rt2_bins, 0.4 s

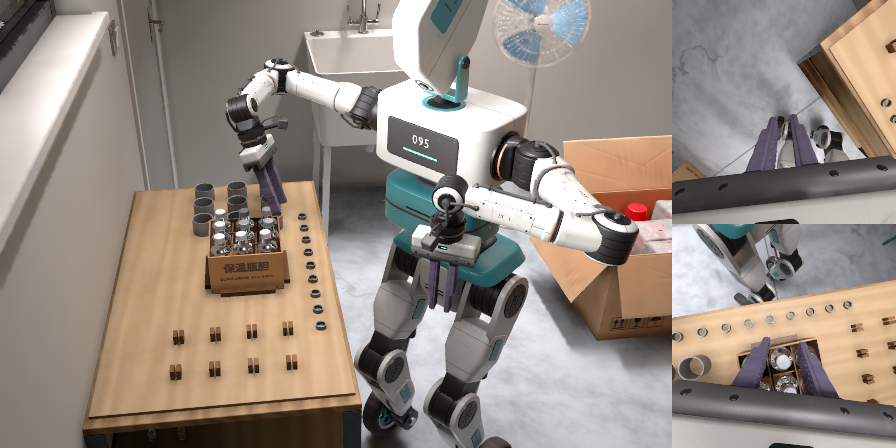R 317 -311 211, -11 33 -94, 85 52 8, 45. L 363 238 206, 0 0 -100, 36 -93 0, 20. Base. Camera 1409 944 1145, -62 -59 -51, -69 72 0

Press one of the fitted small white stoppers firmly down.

0 168 138 122 119 127 182 166 128 128 128 128 128 128 216 128 128 128
